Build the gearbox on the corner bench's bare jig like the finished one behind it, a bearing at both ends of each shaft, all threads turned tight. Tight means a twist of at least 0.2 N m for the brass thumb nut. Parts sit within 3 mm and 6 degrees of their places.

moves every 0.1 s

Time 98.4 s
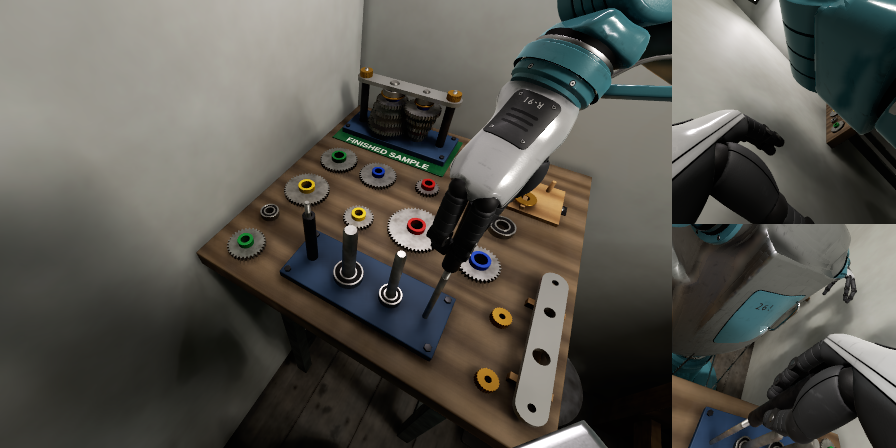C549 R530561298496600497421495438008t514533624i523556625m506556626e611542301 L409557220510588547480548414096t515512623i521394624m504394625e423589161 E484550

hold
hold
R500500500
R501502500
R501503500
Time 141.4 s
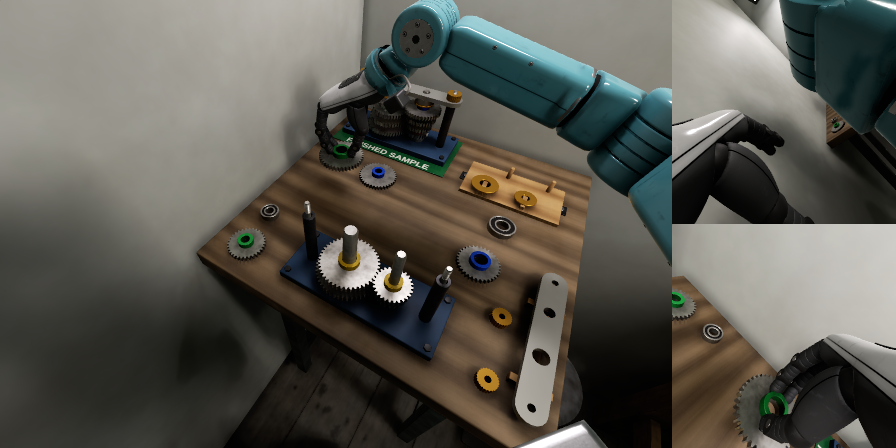C549 R502582365500600501410500543022t516527624i524564625m506565625e583547318 L409557220510588547480548414096t515512623i521394624m504394625e423589161 E484550

R501469456499485500500
R501469456499485500500
R502470455499484500500
R502473454500484500500
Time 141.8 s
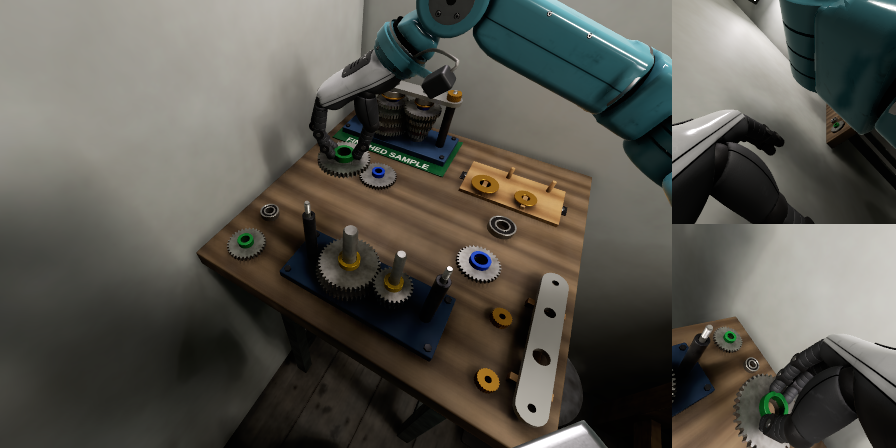C549 R502569346500600500402500521022t516527624i524564625m506565625e588543316 L409557220510588547480548414096t515512623i521394624m504394625e423589161 E484550

R502479451500484500500
R501486449499484500500
R502497449499484500500t501520494e508498496
R502506452499485500500e508502496
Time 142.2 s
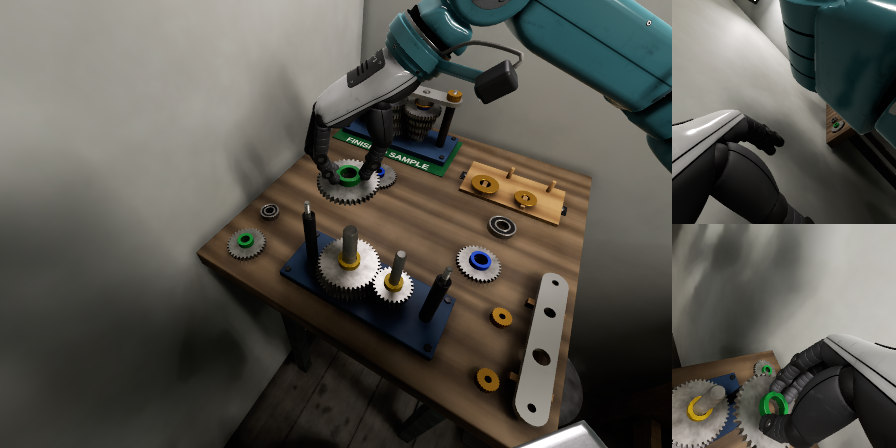C549 R503563328500600501400500501022t516527624i524564625m506565625e592542314 L409557220510588547480548414096t515512623i521394624m504394625e423589161 E484550

R501513465499488500500e505507497
R500517480499492500500e504509497
R500512492
R500504497499499500500
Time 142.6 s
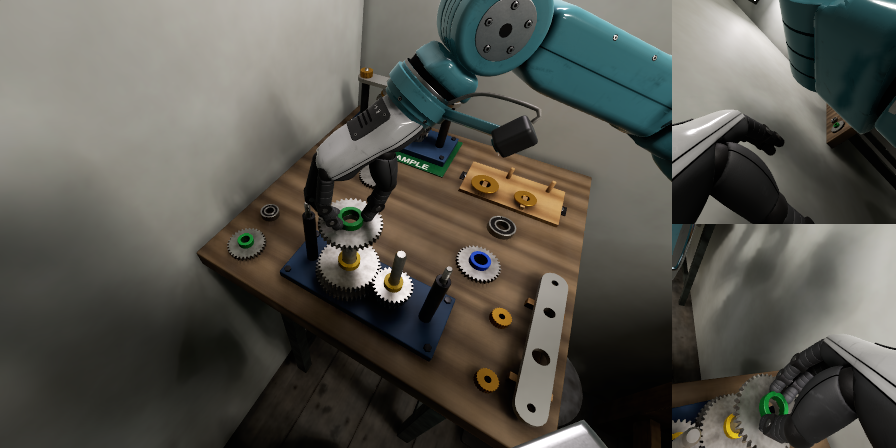C549 R504569315500600501401500486022t516527624i524564625m506565625e594545313 L409557220510588547480548414096t515512623i521394624m504394625e423589161 E484550

hold
hold
R500504500
R501509500
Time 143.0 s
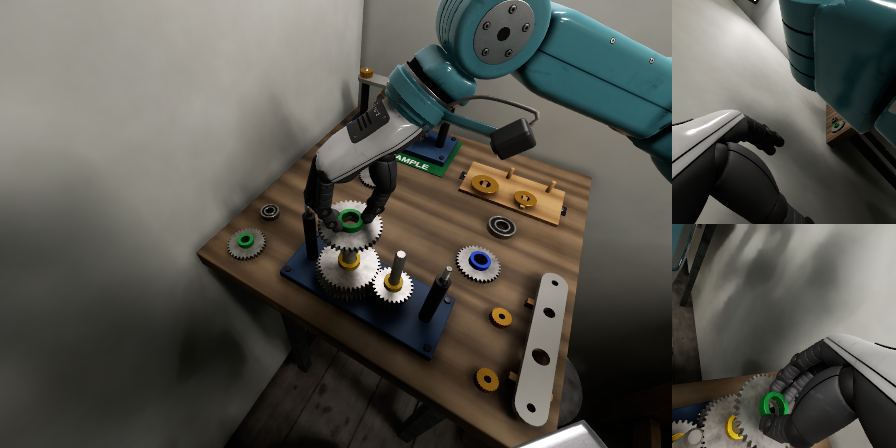C549 R504570315500600500401500486022t516527624i524564625m506565625e594545313 L409557220510588547480548414096t515512623i521394624m504394625e423589162 E484550

R501514500
R500517500t500520494m500489495
R500524500
R500529500
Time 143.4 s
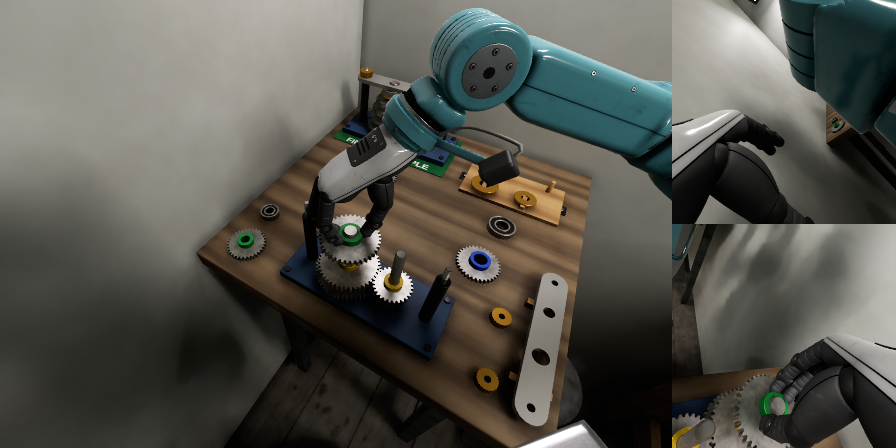C549 R504578315500600500401500486022t515527624i524564625m506565625e595549312 L409557220510588547480548414096t515512623i521394624m504394625e423589162 E484550

R500526500
R500517500
R500508500
hold
